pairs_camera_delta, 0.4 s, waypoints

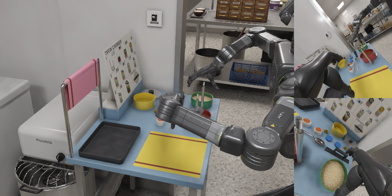R 300 -54 1698, 0 89 45, -96 -13 26, 96, tips 15 -29 113, 21 122 113, 4 123 114, -13 123 111, -29 119 90. L 105 58 1242, 6 55 84, -10 84 -54, 96, tips 15 12 123, 21 -106 124, 4 -106 125, -13 -107 122, -28 -104 102. Base. Camera 1642, 0 -89 -45

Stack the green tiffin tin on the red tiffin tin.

R: position x=+0 y=+22 z=+12 thumb thumb_x=+0 thumb_y=+0 thumb_z=+0 index index_x=+0 index_y=+0 index_z=-1 middle middle_x=+0 middle_y=+0 middle_z=+0 ring ring_x=+0 ring_y=+0 ring_z=+0 little little_x=+0 little_y=+1 little_z=+0 | L: position x=+0 y=+0 z=+0 | base forward=+0 left=+0 turn_left=+0.0
